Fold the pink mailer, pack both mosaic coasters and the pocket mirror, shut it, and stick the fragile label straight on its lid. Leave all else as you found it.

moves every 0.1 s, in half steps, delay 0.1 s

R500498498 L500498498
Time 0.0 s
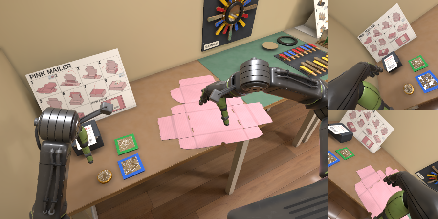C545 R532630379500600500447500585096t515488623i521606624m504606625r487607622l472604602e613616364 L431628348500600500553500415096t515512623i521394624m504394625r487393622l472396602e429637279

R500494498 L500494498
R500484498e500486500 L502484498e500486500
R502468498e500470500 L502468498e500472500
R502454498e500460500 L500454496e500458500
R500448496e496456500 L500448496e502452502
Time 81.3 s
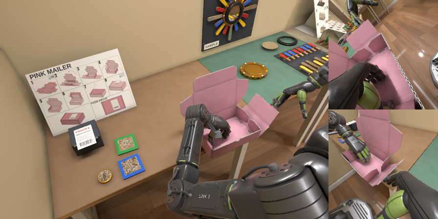C545 R614668410477578441422522559096t515487623i521606624m504606625r487607622l472602603e706616383 L543692398499600500412499452055t515488624i521419625m504417625r488417621l472415609e503657319

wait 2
Lt499503500
Li498485500
R495500507502496502500t500514502i500489501m500489500r500489500l500490505 L498528496
R487500511507488507500t500516502i500487502m500488500r500488500 L498524496m500495503
R478498518513480515500i500485501m500489500r500489500l500491504 L498520498
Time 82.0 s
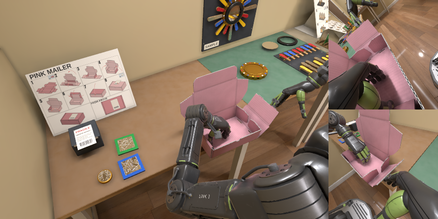C545 R614668411477578442422521559096t515489623i521605624m504604625r487605622l472601604e706617384 L543692398499600500412499452056t515489624i521418626m504417625r488417621l472415609e503656319

R472498521518476520500i500495500r500496500 Lt500501500i500490499m500496501
R468498519522472522500t500503500i500496500m500495500r500496500 Lt500494500i501507500m500499500
R463496513524470522500t500513499i500485500m500485500r500484500l500494502 Lt501489499i501514500m499500500
R459494510524472522500t500501498i500492500m500492500r500492500l500496501 Lt501488499i501515500m499501500
R458494504526472522500t500497499i501500500m500501500r500500499l500501500 Li501515500
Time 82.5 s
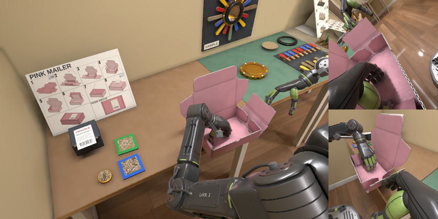C545 R607668416475583450409497540066t515507625i521587626m504589626r487590622l472591609e700625387 L543692399498600500412498452056t515484624i520406625m505420624r488417621l472415609e504656319

R456492498528472522500i501508500m500506500 Lt500499500
R453492496528472522500i501509500 Lt500504501i501513501m500499501
R455494494526474522500t500499500i500507499r500501500 Lt499506501m500498501
R459494494526476518500i500506499 Lt499507501i501511501
R459496492525476514500
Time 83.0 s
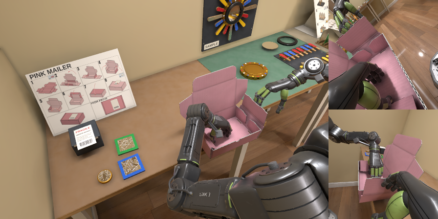C545 R595667417469588464405471512069t515504624i521588626m504589626r487590621l472592608e692634389 L544692399499600499412499452049t516479624i521409625m504421624r488417621l472415609e504656319

R457498492527474510500i500504500 Lt500505500i500509500m500498501
R455504490529472505500 Lt500505500
R453508488528474499500
R455516488527476492500i500502500 Lm500497501
R459524488529478483500
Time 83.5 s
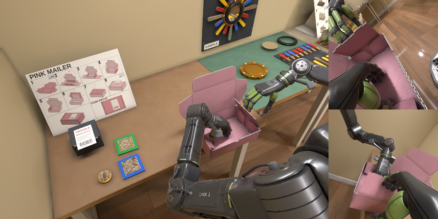C545 R584668416469593479408466481070t515504625i521590625m504589626r487590621l472592608e681639393 L543692399498600499412498452053t515484624i521410625m504421624r488417621l472415609e504656319

R465530487526482478500 Lt500503500
R471534489520490476500
R481528492512496479500i500499500m500501500
R491514495i500498500m500502500
R498504496502500496500m500503500
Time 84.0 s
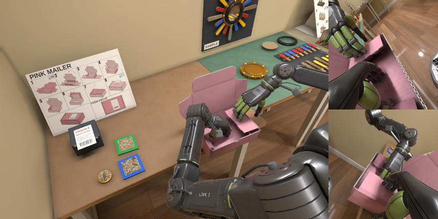C545 R577676414489599495408488464070t515504625i521592625m504587625r487590621l472592608e670639399 L543692399498600499412498452054t515485624i521410625m504421624r488417621l472415609e504656319

R500502498
Ri500499500m500503501
R494504499502496496500t500504500i500495500m500495501r500495500l501494501
R484512499507486485500i500495500
R482516502508480481500t500504500i500495500m500495500r500495500l500494500
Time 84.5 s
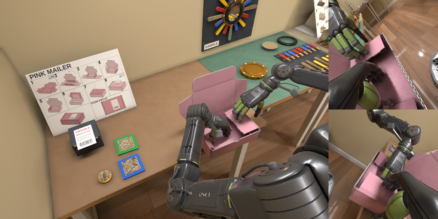C545 R576676414491600496408490462069t515505625i521589625m504588625r487589621l472590609e669639399 L543692399498600499412498452055t515485624i521410625m504421624r488417621l472415609e504656319

R488514505505482488500t500504500i500495500m500495500r500495500l500496500
R499514506504486496500t500504500i500495500m500495500r500495500l500496500
R503514506504488502500t500504500i500495500r500495500l500495500
R503516506506492501500t500504500i500495500m500495500r500495500
R503516506508496499500t500504500i500495500m500495500r500495500l500496500
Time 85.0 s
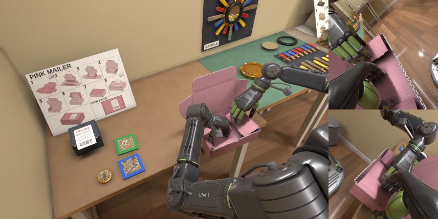C545 R574680416499600501414500448054t515511625i521581625m504580625r487580621l473581609e661638402 L543692399498600500412498452055t515485624i521411624m504420624r488417621l472415609e504656319

R503518506508500499500t500504500i500501500m500501500r500495500l500495500 Li500507501
R503518506508502499500t500504500i500502500r500495500l500495500
R502518504508502499500t500504500r500495500l500495500
R500518504510500497500t500505500r500495500l500495500
R500518504510500497500t500505500r500495500l500495500
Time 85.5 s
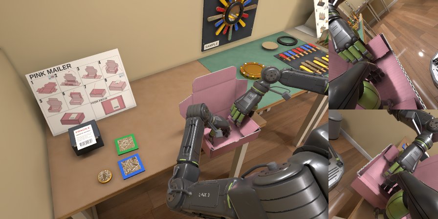C545 R574685417500600508415504447049t515517625i521581625m504580625r487573621l472574609e662639401 L543692399499600499412498452055t515485624i521411625m504420624r488417621l472415609e504656319

R500516504508500499500t500505500r500501500l500495500
R500514504506502499500t500505500r500501500l500495500
R502510502504502500500t500505500l500495500
R502506502t500505500i500499500l500495500
R504502502500500500500t500505500l500495500
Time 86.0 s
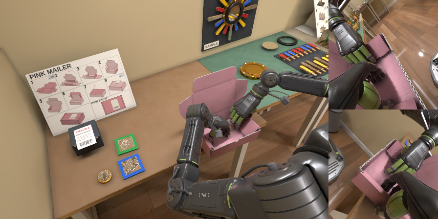C545 R574688418500599514415508448042t515524625i521581625m504580625r487572621l472566609e662640401 L543692399499600499412499452055t515485624i521411625m504420624r488417621l472415609e504656319

R504500502497500506500t500505500i500499500l500495500
R506500503491498513500t500505500l500495500
R509500505487498517500t500506498i500496500m500498500r500503500l500515500
R510498505488498519500t500506498i500495500l501517500
R510496503488498519500t500506498i500493500m500497500r501500500l501513499
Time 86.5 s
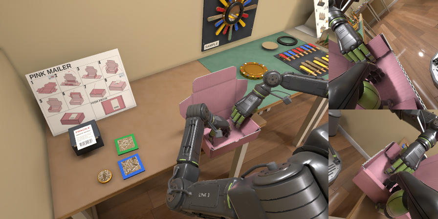C545 R575688419492599509416498446037t515530625i521582625m504580625r487573622l472563610e664641399 L543692399499600499412499452055t515485624i521411625m504420624r488417621l472415609e504656319

R508496503489498517500t500505499i500492500m500496500r500499500 Lt500502500
R506496503489498515500t501505498i500491499l500501500
R506498503491500515500t501505498m500497499r500499500l499500500
R504498502495500510500t501506498i500491499m500497499r500498500l500499500
Rt500506499m500497499l500499500
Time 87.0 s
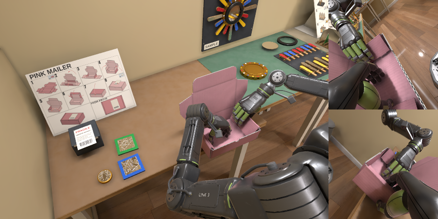C545 R576688420477597499418480446028t516535623i521579625m504577625r487574622l473577609e667644396 L543692399499600499412499452055t515485624i521411625m504420624r488417621l472415609e504656319

Rt500506499i500491499r500499500l500499500
R500496500498500500500t500507498m500497499
Rt501509497i499490498m500496499r500499500l500499500
Rt501510497i499489498r500498500l500499500
Rm500496499
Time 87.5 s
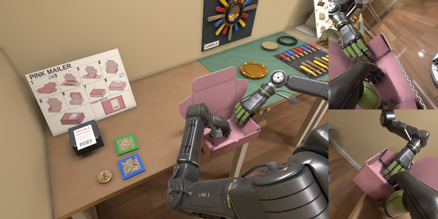C545 R576688420475597498419478446024t516537623i521577625m504575624r487572622l472575609e668644396 L543692399499600499412499452055t515486624i521411625m504420624r488417621l472415609e504656319

Rt501511496i500489498l500499500
Rt501513495i500489498m500496499l500499500
Ri500494500m500494501r500494500
R500496498i501492501m499491502r499491501l500499500
Rr499491502
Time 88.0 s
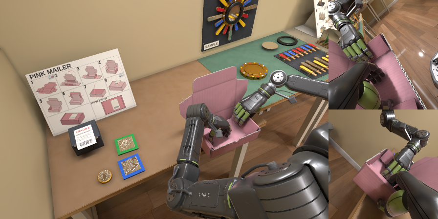C545 R576688420475597498419478446021t516538622i521575625m504573624r487570622l473574609e668644396 L543692399499600499412499452055t515486624i521411625m504420624r488417621l472415609e504656319

Rt501513495r498491501
Rt501514495i500493500m500495499r499491501
Rr500488499
Rr501489498
hold
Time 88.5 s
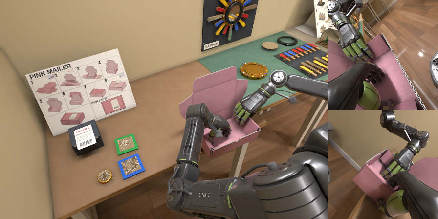C545 R576688420474597498419477446018t516537623i522572627m503569627r484565626l472573609e668644396 L543692399499600499412499452055t515486624i521411625m504420624r488417621l472415609e504656319

hold
hold
R500500500498502504500t500503499i499487497m501494498r503495496l501489500
R502500500495502510500t502519492i498478493m501490496l501488500
R504498502495500512500t505534481i498471489m501486494
R504498502495500512500t506539478i499471489m500486494r501495498
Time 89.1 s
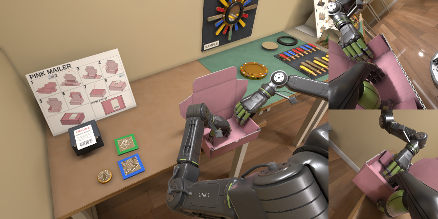C545 R576688420471596496420474446017t515536623i521568627m504567626r486563624l472564609e668645395 L543692399499600499412499452055t515486624i521411625m504420624r488417621l472415609e504656319

Rt506537479r501491496l501497499
Rt505535480r501490496
Rm501489495r501491497l500496499
Rm501490496r501493498l500497500
Ri494493498m501493500r501493499
Ri494492500m500491501r502488497
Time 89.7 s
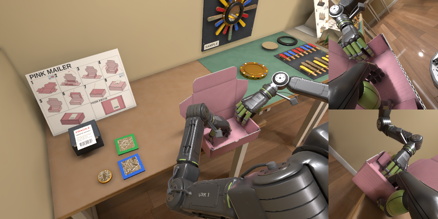C545 R576688420466594495421469447010t518539622i527565626m504563625r487561623l473561609e669646394 L543692399499600499412499452055t515486624i521411625m504420624r488417621l472415609e504656319

Rm500490500r502487497
Rt504533481m500488498r502486496
Rt504533480i498490498
R500496498498502500500m501489496l501497499
Ri498491499
hold
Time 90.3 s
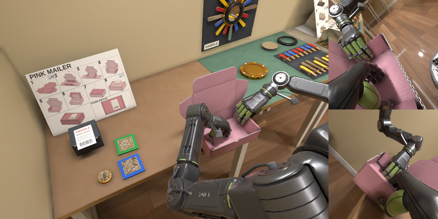C545 R577688420466594494422468446010t517540622i521567628m503563629r487561624l472561610e669646394 L543692399499600499412499452055t515486624i521411625m504420624r488417621l472415609e504656319

hold
hold
R500498498497502506500t501520491i501482495r501492497l500499500
R502498500493502513500t501519493i500473491m501485493r501490496l500498499
R504498500491502515500t503534482i499466486m501481491r501488495l500497499e505506491
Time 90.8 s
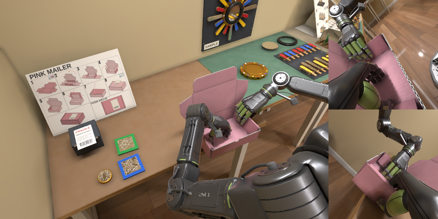C545 R576688420464593493422466447011t517538623i521565628m504562628r487560624l472561610e669646394 L543692399499600499412499452055t515486624i521411625m504420624r488417621l472415609e504656319

R506498499493500515500t505541476i498466486m501482491
R506498501t505543475i498469487m501484492
Rt505542475l501498500 Lt500501500i500508500m500499501
R506498501497500506500 Lt500499500i500509500
hold
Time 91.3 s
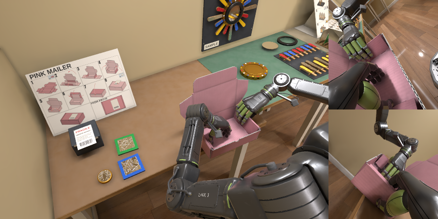C545 R576688420460591491423462448009t517537623i522561627m504559627r486558623l472560609e669647393 L543692399499600500412499452056t515486624i521411625m504419624r488417621l472415609e504656319

R506498499497500508500i499486495m500495497r501497498
Ri499490497m500493496r502494496 Lt500501500
Rt504541476i499489497m500492496r503493496 Li500508501
Rt504539477r503489495l501496499 Lt500502500
Rr502485493
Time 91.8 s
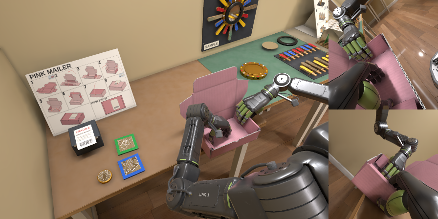C545 R577688420460591491423461449010t517539623i522565628m504562628r488560623l472561610e669647393 L543692399499600499412499452054t515485624i521411625m504420624r488417621l472415609e504656319

hold
Ri499487497m500491496
hold
Li500507500
hold
R502496500 Lt500503500
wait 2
Rt500513497i499483495m501490496r500495498l500498499
Rt502528487i499475490m502485493r500493497l500497499
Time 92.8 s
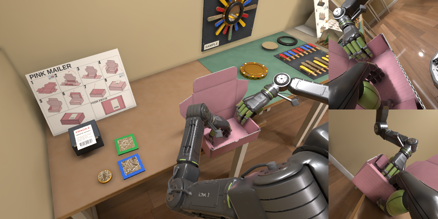C545 R577688420460591491424461448010t517539623i521565627m503561628r488560623l472561610e669647393 L543692399499600500412499452055t515486624i521411625m504420624r488417621l472415609e504656319

Rt505541476i498468486m502482491r500491496
Rt505543474i498471487
Rt504541475i497473488m500485492
Ri498474489l501497500
hold
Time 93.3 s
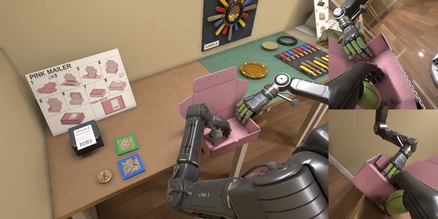C545 R577688420459591491424461449007t517538623i522561626m503558627r487558622l472560609e669647393 L543692399499600500412499452055t515486624i521411625m504420624r488417621l472415609e504656319

hold
Ri502492499m502496498r500496499
Ri503491499m503494497r501494498l502497499
Rm503493497r501491497
Rt505540476i500486497r502487495
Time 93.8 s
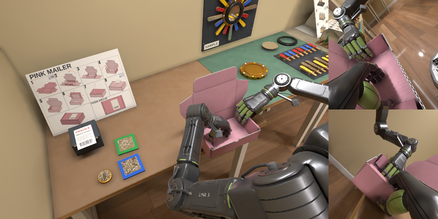C545 R577688420460591491424461449009t517539623i522565627m504560627r487559623l472561610e669647393 L543692399499600500412499452055t515486624i521411625m504420624r488417621l472415609e504656319

Ri499485497r502485494
Rm501493497r502484493
Ri499484496r503483492
hold
hold
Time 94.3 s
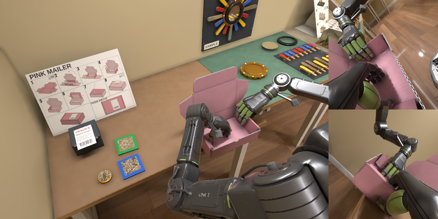C545 R577688420460591491423461449009t518538623i523564628m506559627r488557623l473560610e669647393 L543692399499600500412499452055t515486624i521411625m504420624r488417621l472415609e504656319

Rt499514496i498484495m498492496r499496498l500498499
Rt501530486i497476491m498488493r498494497
Rt504542475i497471487m499484491r499492496l500497499
Rt505544474i498474489m501486493l500498500
Rt505543475
Rr501494498
